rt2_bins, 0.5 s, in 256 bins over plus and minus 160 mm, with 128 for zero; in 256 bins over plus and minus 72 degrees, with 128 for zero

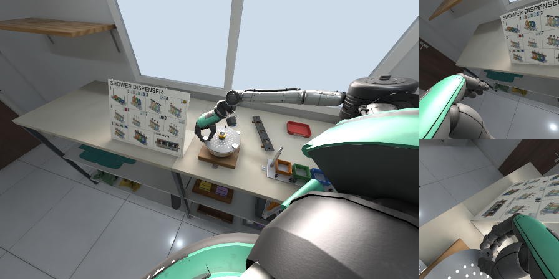R 453 -263 111, 0 0 -100, 56 83 0, 12, tips 16 33 124, 24 58 126, 5 61 126, -10 42 56, -22 42 51. L 380 197 391, 0 0 -100, -100 0 0, 96, tips 15 12 123, 21 -106 124, 4 -106 125, -13 -107 122, -28 -104 102. Base. Head -32 45. Camera 82 -43 556, 58 -37 -72, -53 -85 2

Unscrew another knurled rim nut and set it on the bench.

0 128 127 128 128 129 226 254 128 128 128 128 128 128 128 128 128 128 128 128 128 128 128 128 128 128 128 128 128 0 128 128 128 128 128 128 128 128 128 128 128 128 128 128 128 128 128 128 128 128
